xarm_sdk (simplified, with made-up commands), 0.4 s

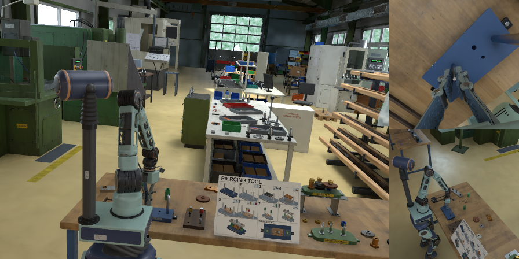R 332 -43 75, 0 1 -100, -53 -85 0, 9. Base. Camera -1385 -309 906, 97 3 -23, 4 -100 8
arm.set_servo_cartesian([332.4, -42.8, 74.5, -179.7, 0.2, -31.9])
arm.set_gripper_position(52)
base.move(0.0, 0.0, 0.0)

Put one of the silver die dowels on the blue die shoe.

arm.set_servo_cartesian([332.6, -40.9, 72.0, -180.0, 0.3, -31.8])
arm.set_gripper_position(0)
base.move(-0.1, 0.1, 0.0)
